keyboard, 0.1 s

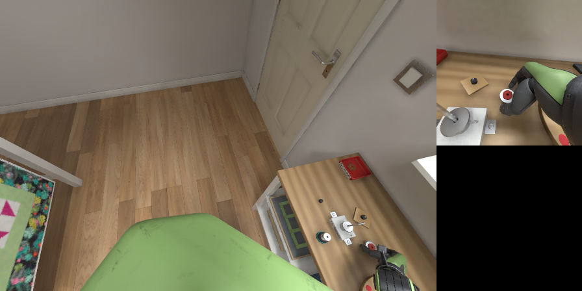R 570 758 10, 3 90 44, 100 0 -7, 30, tips 15 15 124, 15 79 126, 6 43 74, -10 40 66. Base. Camera 789, 0 86 51, 100 0 0

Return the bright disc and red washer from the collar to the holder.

> x1 thumb 0 2 0 index 0 -2 0
